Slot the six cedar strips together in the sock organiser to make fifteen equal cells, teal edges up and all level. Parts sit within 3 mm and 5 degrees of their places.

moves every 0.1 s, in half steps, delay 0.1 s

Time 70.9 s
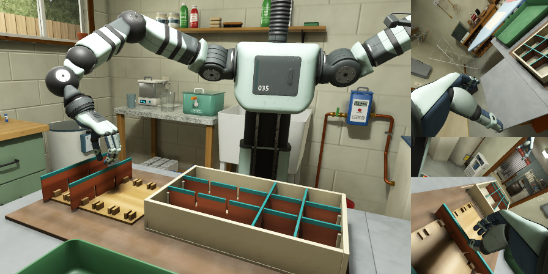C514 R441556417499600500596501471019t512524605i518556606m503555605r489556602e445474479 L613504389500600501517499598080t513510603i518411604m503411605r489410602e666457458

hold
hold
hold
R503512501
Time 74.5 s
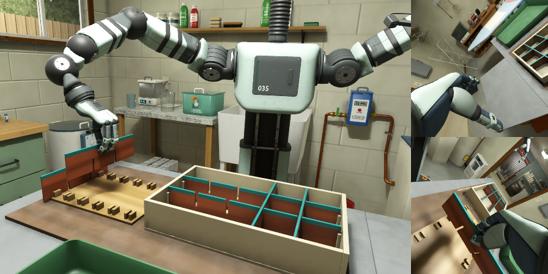C514 R441548417499600500596501471001t513532605i517546606m503545605r490540603e445471480 L614504389500600501517499598080t513510603i518411604m503411605r489410602e666457458

R501490502
hold
hold
hold
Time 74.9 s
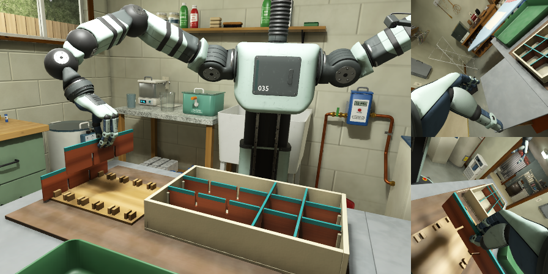C514 R441546417499600500596501471001t513532605i517546606m503545605r490540603e446469480 L613504389500600501517499598080t513510603i518411604m503411605r489410602e666457458

hold
R522492495
R542488486
R567484477500498500500
R585484472501498497500
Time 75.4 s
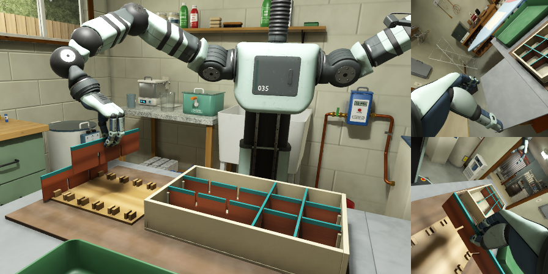C514 R449545414500600500596500472001t513532605i517546606m503545605r490540603e447468480 L613504389500600501517499598080t513510603i518411604m503411605r489410602e666457458

R596488468501498497500
R596496468500498500500
R597498465500496500500
R597498465
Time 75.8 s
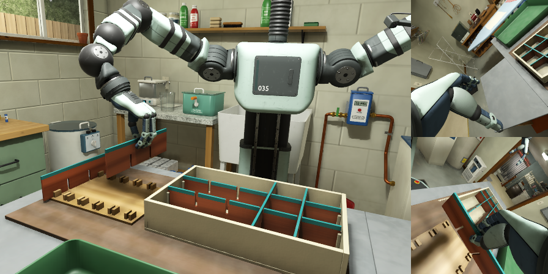C514 R468543407500600501596500473001t513532605i517546606m503545605r490540603e449466476 L614504389500600501517499598080t513510603i518411604m503411605r489410602e666457458

R598500467501498497500e521510459
R600500466e524512457
R597500465499498498500e531510453
R598498467499496498500
